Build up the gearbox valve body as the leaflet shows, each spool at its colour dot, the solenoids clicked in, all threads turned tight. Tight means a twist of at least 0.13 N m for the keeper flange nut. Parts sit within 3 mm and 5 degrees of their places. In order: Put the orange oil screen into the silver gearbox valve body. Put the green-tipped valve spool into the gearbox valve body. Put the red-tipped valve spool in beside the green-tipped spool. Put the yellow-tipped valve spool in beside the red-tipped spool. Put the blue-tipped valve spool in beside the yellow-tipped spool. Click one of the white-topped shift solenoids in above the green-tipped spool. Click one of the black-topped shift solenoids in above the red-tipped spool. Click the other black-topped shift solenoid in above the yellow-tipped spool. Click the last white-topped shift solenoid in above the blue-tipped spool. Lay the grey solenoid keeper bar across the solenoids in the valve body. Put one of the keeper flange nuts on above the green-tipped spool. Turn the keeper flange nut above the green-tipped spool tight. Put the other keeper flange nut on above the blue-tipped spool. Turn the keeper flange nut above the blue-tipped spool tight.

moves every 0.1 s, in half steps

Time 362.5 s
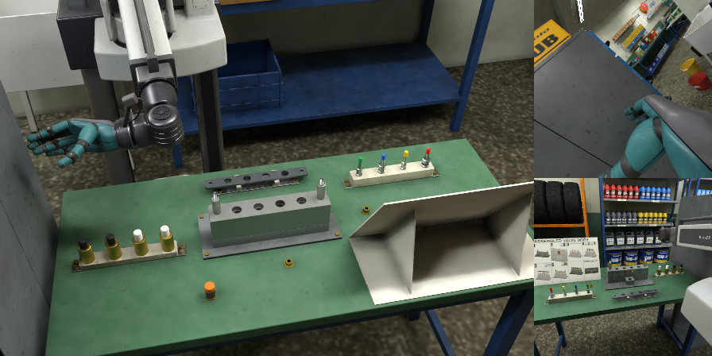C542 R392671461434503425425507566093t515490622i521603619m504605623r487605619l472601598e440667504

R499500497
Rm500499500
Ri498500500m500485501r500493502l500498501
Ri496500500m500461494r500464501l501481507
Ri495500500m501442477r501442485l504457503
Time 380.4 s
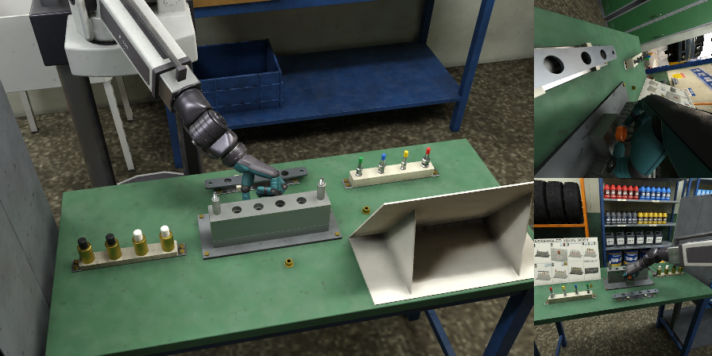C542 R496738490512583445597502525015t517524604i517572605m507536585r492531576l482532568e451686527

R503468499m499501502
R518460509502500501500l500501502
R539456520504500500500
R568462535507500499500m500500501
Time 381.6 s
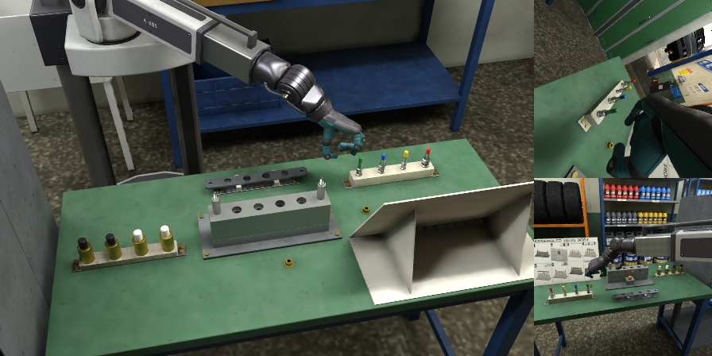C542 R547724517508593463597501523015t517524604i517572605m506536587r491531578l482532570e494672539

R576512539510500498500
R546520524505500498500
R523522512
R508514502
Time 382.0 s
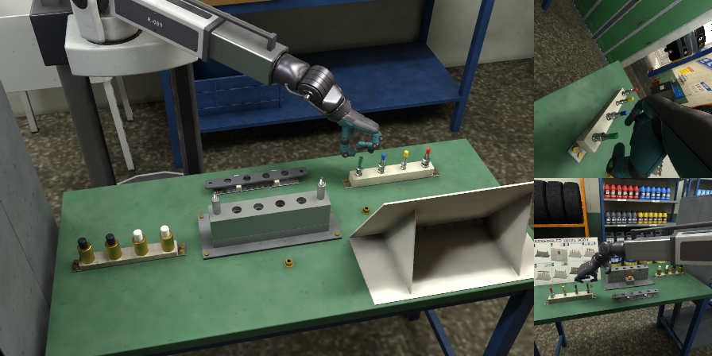C542 R557728522508594466597500523015t517524604i517572605m506536587r491531578l482532570e505675543

hold
R496500498
R496500498
hold
hold
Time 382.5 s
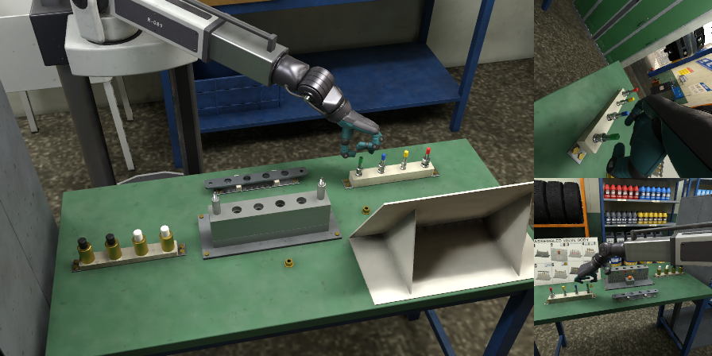C542 R557729522508594466597500523015t517524604i517572605m506536587r491531578l482532570e505676543

hold
R498504495t500504500i500497500
R497510492t501505500i501495500
R497518494
R496520495t500503500i500495500
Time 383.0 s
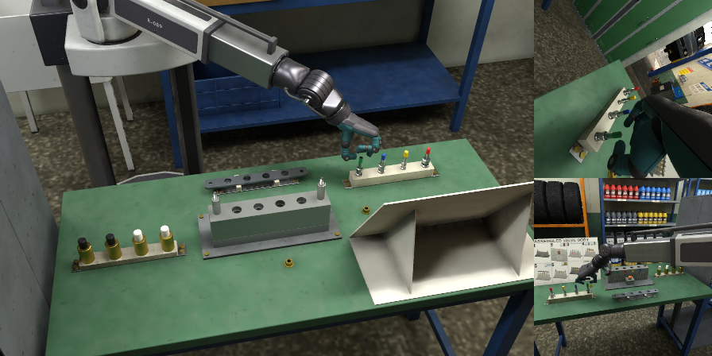C542 R556731522508594466597500523009t518528604i518568605m506536587r491531578l482532570e505678542

R497516496i500495499
R499510497t500502500i500495499
R499504497t500502500i501495499
Rt500503500i501495499
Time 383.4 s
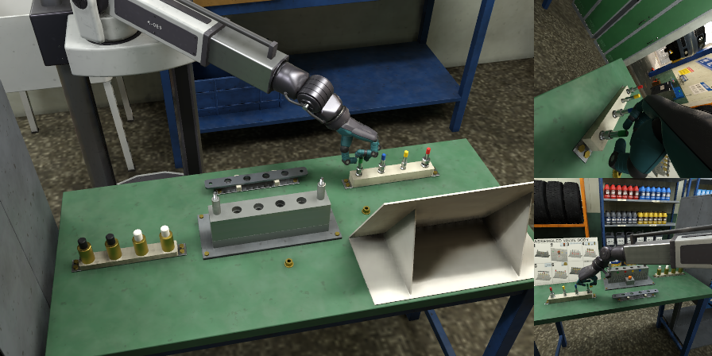C542 R556734522508594466597500523003t517531604i518562605m506536587r491531578l482532570e505680542

Rt500503500i501495499
Rt500503500i500495499
Rt500503500i500496499
Rt500504500i500496499
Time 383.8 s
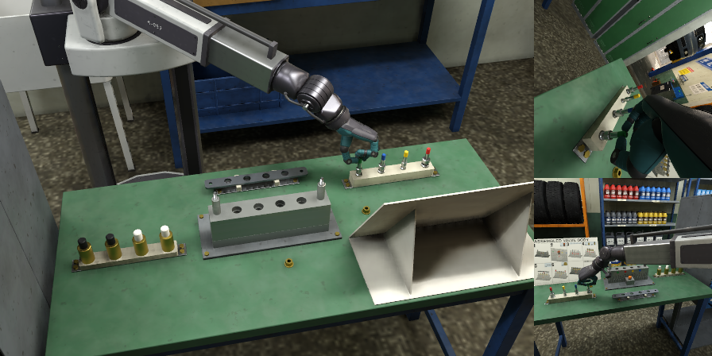C542 R556734521508594466597500523000t517534605i519557604m506536587r491531578l482532570e505680542

Rt500500499i500499499
Rt501502498i501497498m500499498r500500497l501500499
Rt501504496i501495496m500498496r500499496l502499496
Rt501505497i501495497m500498496
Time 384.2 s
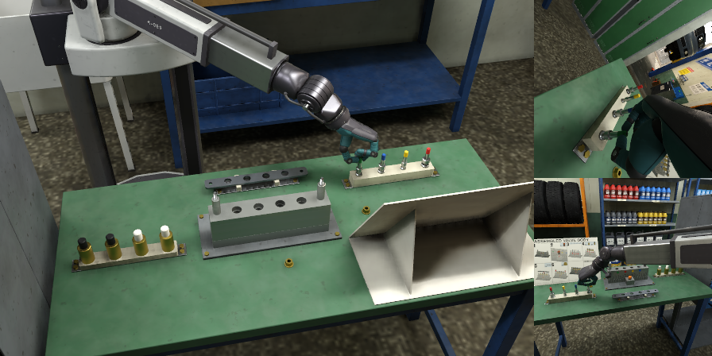C542 R556734521508594466597500523000t518536603i519556603m506535584r491531576l482532567e505680542

Rt500505498i501494497m500498496r500499496l502499496
Rm500498496r500499496l501499496
Rm500499496r500499496l501499496
Rt500504497m501499496r500499496l501500496
Rm501499496r500499496l501500496
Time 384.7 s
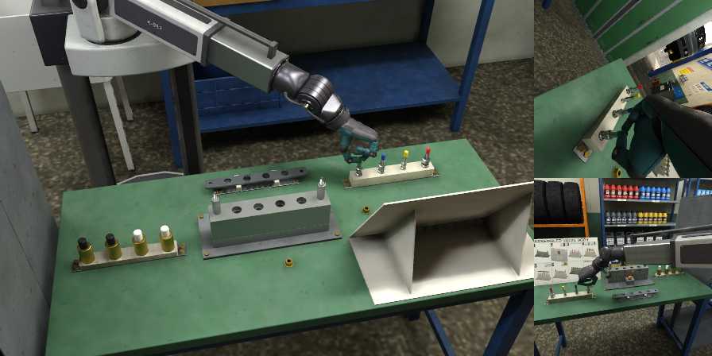C542 R556734521508594466597500523000t518537604i519556604m507533579r491529571l483530562e505680542

R498490499m500499496r500499496
R498480499m500499496r500499496l500500498
R499464497m500499496r500500496l500500498
R496452495502502501500
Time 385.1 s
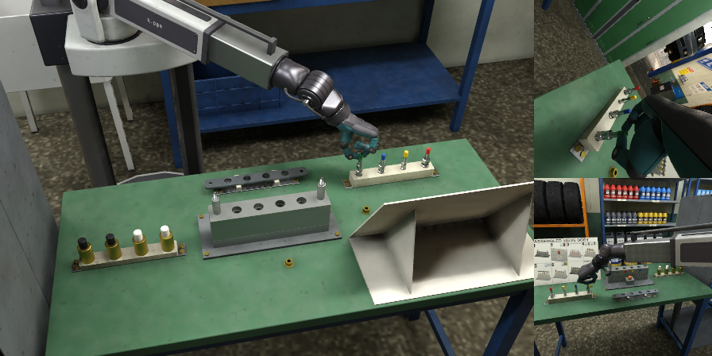C542 R556729522508594466597500523000t518537604i519556604m507532574r492528567l483530558e505676542

R477442488502512501500m500500497r500500497l500501499
R457440478501522498500
R443450471501532498500m500501498r500500497
R438464468500538500500
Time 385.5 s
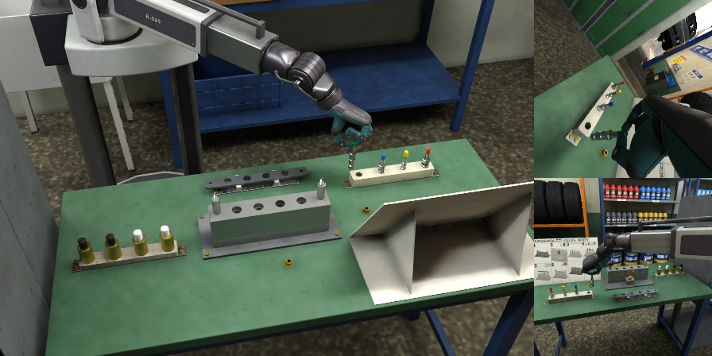C542 R548718518503594466600499507000t518537604i519556604m507532571r492528565l483531556e498666543

R440474469500542500500
R440478467500542500500
R444482464500542500500
R450482461499542502500
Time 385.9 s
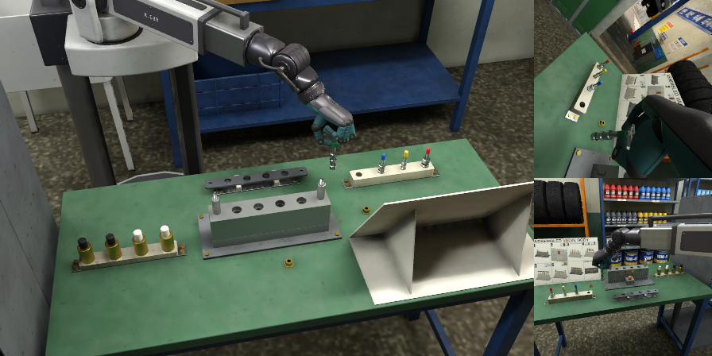C542 R535713511493594467597499476000t518537604i519556604m507532570r492528564l483531556e490662544

R452480457499542502500
R457480453500542500500
R460482448500542500500
R461482444499542502500
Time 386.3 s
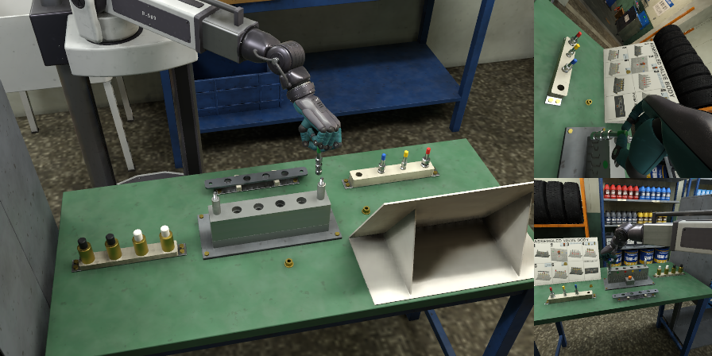C542 R525709501483594471585499447000t518537604i519556604m507532570r492528564l483531556e488659542

R466480440499542502500
R469480434500542500500
R470488435500538500500
R472500441499532502500
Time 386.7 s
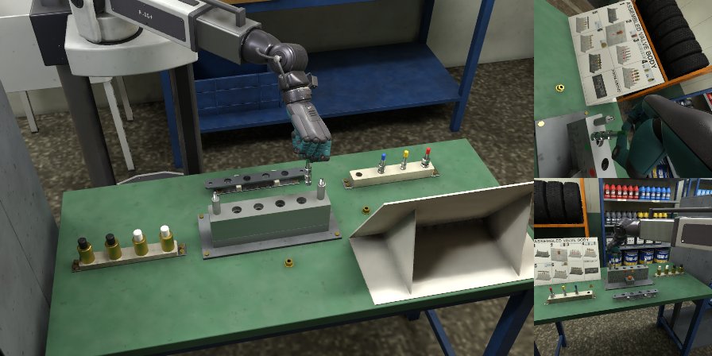C542 R518705488475594478565500424000t518537604i519556604m507532570r492528564l483531556e490656534

R480514456499522502500
R488522471499514502500
R493516487
hold
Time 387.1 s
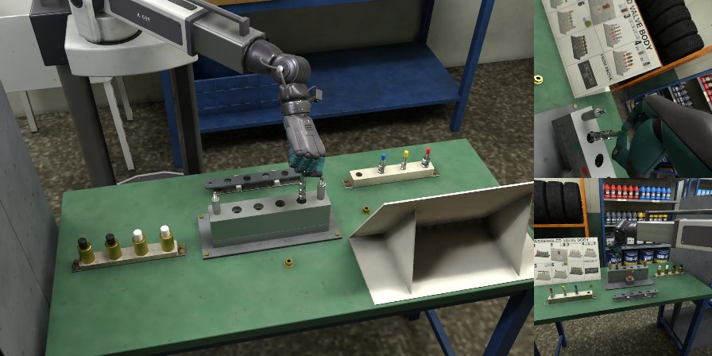C542 R515708482471594481556500417000t518537604i519556604m507532570r492528564l483531556e491658529

hold
hold
hold
Rt499503498i501493496r500501498
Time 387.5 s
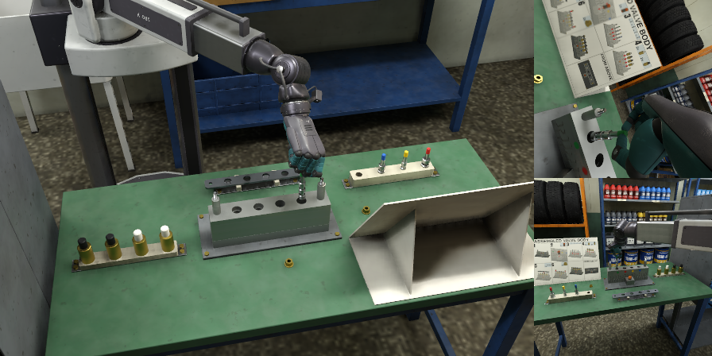C542 R515708482471594480556500417000t518537604i519556604m507532570r492528564l483531556e491658529

hold
hold
R499500497
hold
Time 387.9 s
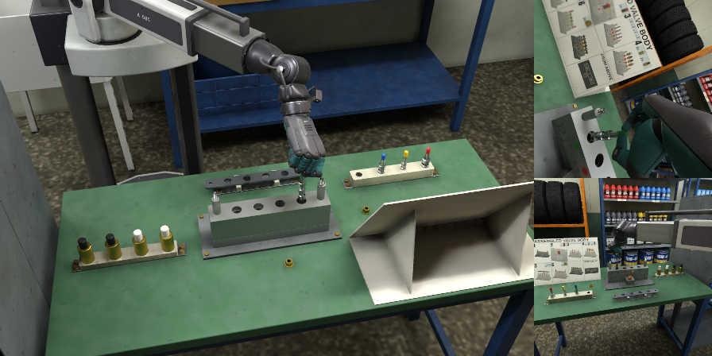C542 R515708482471594480556500417000t517537604i519556604m507532570r492529564l483531556e491658529

hold
hold
R499500497502500501500
R500504496504500502500
R500510496
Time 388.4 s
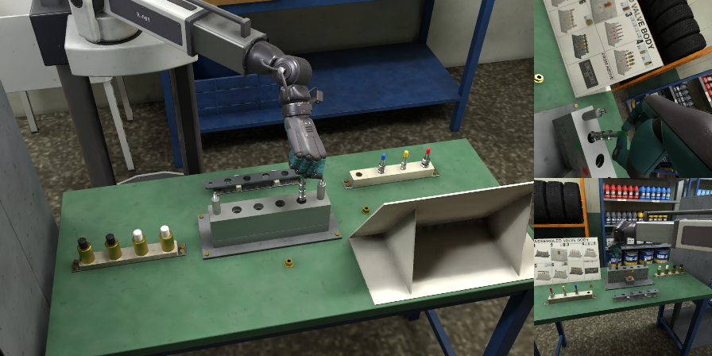C542 R515709482470594482556501417000t517537604i519556604m507532570r492529564l483531556e492659528

R499514497
R498514499
R498514499
R498510499
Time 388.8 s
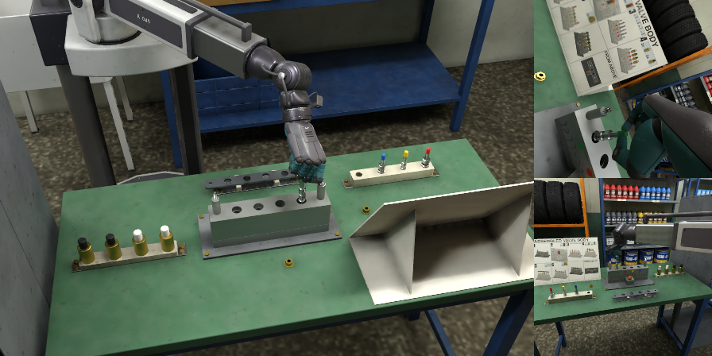C542 R515712482470594482556502417000t517537604i519556604m507532570r492529564l483531556e492661528

R499506497
R499504497
R498504499
R498502499
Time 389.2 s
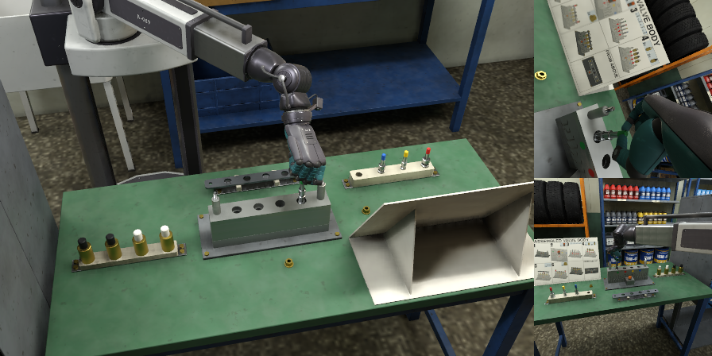C542 R515714482470594482556502417000t517537604i519556604m507532570r492529564l483531556e492662528

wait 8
R496498498
hold
hold
hold
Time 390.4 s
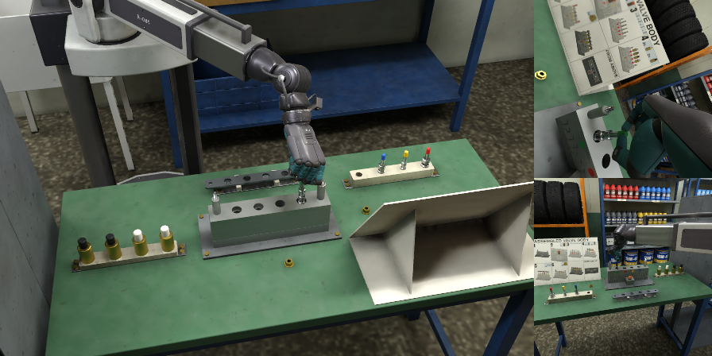C542 R515713482470594482556501417000t517537604i519556604m507532570r492529564l483531556e492662528

R498506499
R498514499
R499522497
R499528497
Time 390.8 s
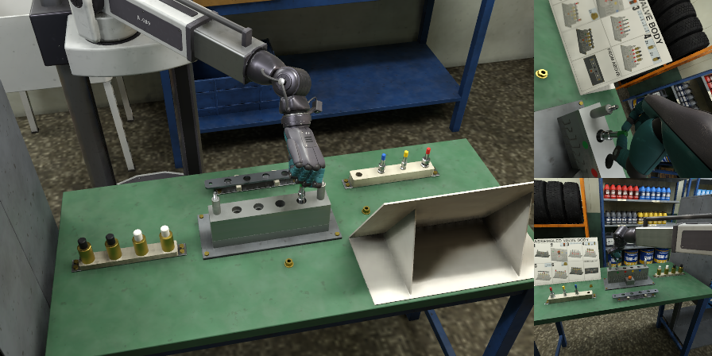C542 R515716482470594482556501417000t517537604i519556604m507532570r492529564l483531556e492665528

R498532499
R498532499503500499500
R498528499
R498522499
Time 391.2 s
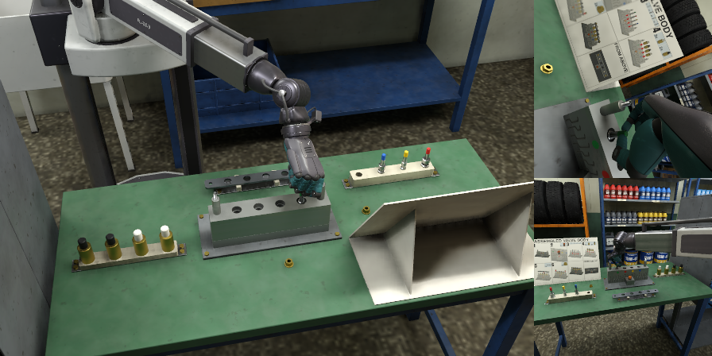C542 R515723482471594483556502417000t517537604i519556604m507532570r492529564l483531556e492670527

R499514497
R499508497
R498504499
hold
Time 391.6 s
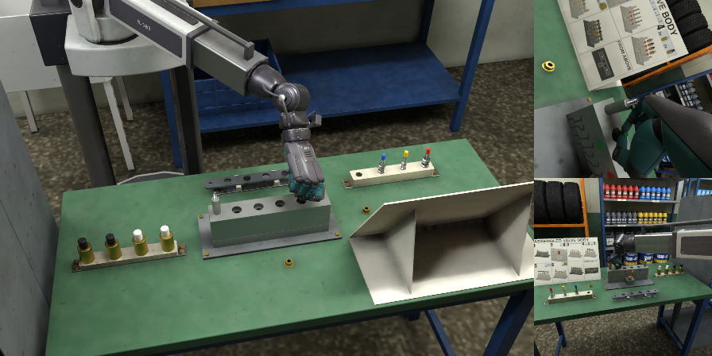C542 R515726482471594483556502417000t517537604i519556604m507532570r492529564l483531556e492672527

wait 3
R498500499t500502499i501496498r500500499
Rt500500499i500499500r500500501l500500501
Rt500499500i500501500r499500500l499500500
R499500497r500500499l500500499
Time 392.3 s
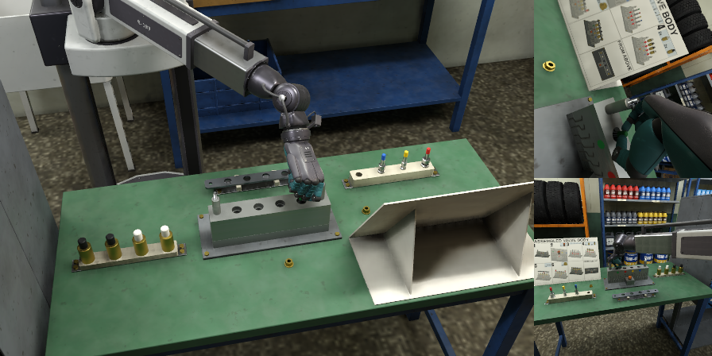C542 R515726482471594483556502417000t517536605i519558605m507532570r492529564l482531556e492672527

Rt500499500i500501500r500500499l501500500
R498500499t500498500i500501500m500500501r500500501l501500501
R498500499t500495499i499505500m500500502l500500502
Rt500492500i499508501m500500506r500500503l500500508
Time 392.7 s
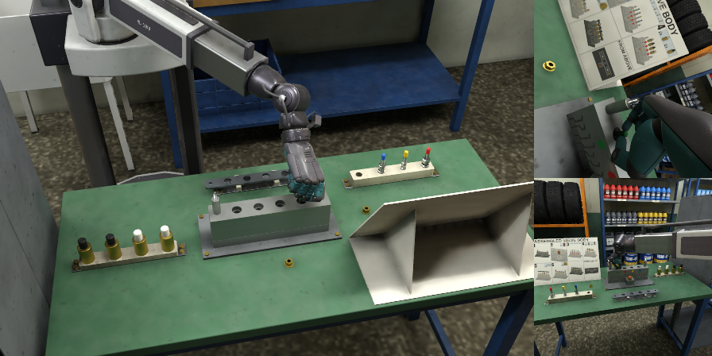C542 R515726482471594483556502417000t517533605i519560605m507532571r492529565l482531557e492673527

Rt500495500m500500508r500501509l500499508
Rt500501500i500501500m499502510l500500506
R498496499t500499499i499502500m499503509r499501506l501500505
R498488499t500495500i499505500m500502504r499502505l500502506
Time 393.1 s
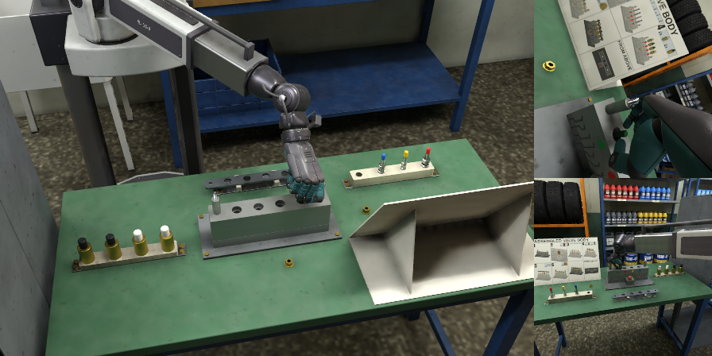C542 R515726482471594483556502417005t517530604i518565605m506534582r492530574l482531565e492672527

R499476497t500494501i499506500m500501503r500501503l500501503
R501464498t500496500m500501503r500501502l500501502
R504446500500498500500r500500501l500501502
R518432505500494500500m500501502l500501503
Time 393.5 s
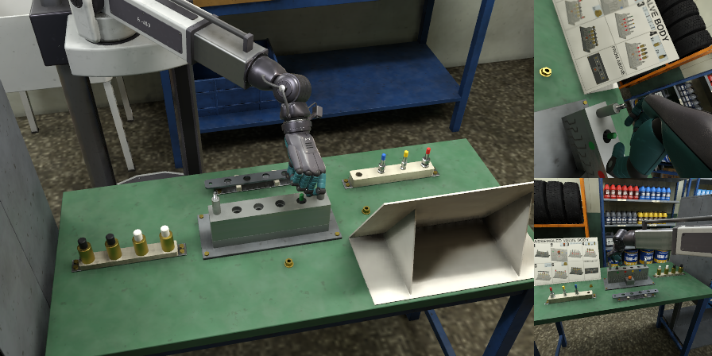C542 R516718482471594483556502417015t517524604i517571605m507535586r491531577l482532568e493666528

R548434516497490501500
R581446526497484501500
R600474534499478502500
R606500534498474499500
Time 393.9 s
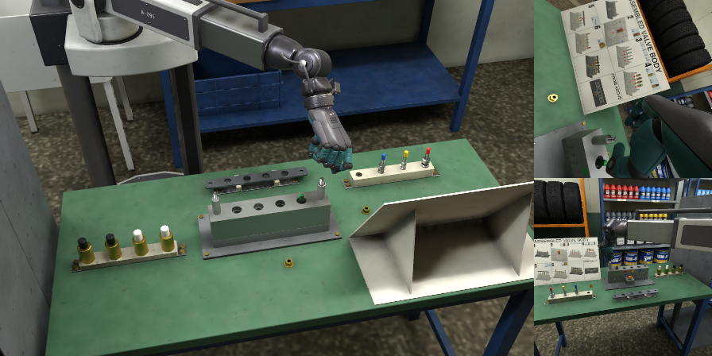C542 R532707487472593478566502425015t517523604i517572605m507536586r491531579l482532570e504657532

R608514535498472499500
R609520538498470499500
R607522542498470499500
R602522546498470499500
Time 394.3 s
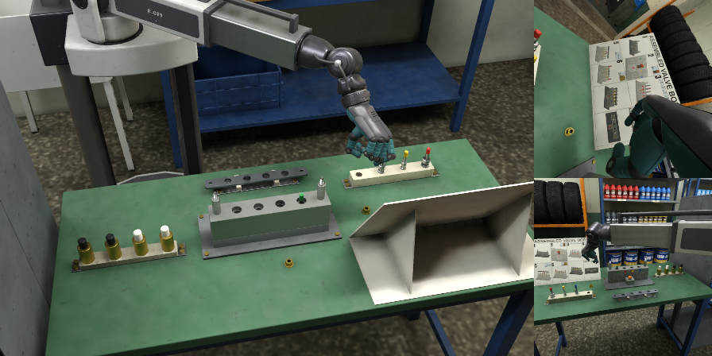C542 R556711496477593471580501440015t517523604i517572605m507536586r491531579l482532570e521660537

R599522556498468499500
R596524563499468497500
R591524567499470497500
R587524572498472499500
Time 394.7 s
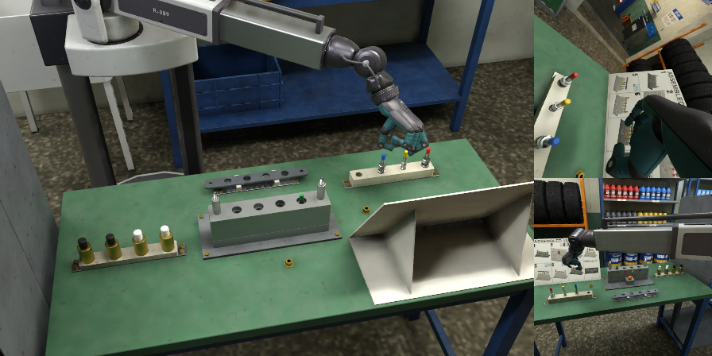C542 R577716509484592465592501460015t517523604i517572605m507536586r491531579l482532570e535665545

R582526576498472499500
R578532576499474497500
R569538567501478498500
R554540553501484498500
